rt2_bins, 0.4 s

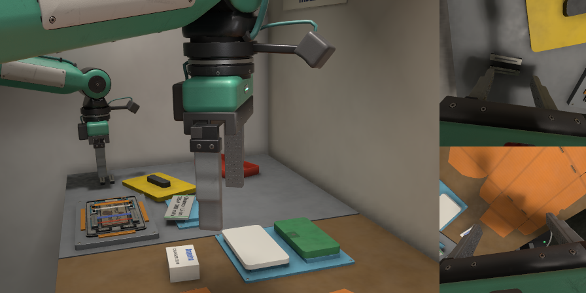R 530 11 194, 0 0 -100, 0 -100 0, 110. L 106 578 39, 1 0 -100, 47 -88 0, 62. Base. Camera 622 -423 353, -21 95 -24, 98 21 -3

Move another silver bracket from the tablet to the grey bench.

0 128 128 128 128 128 128 0 156 61 132 128 128 128 111 128 128 128
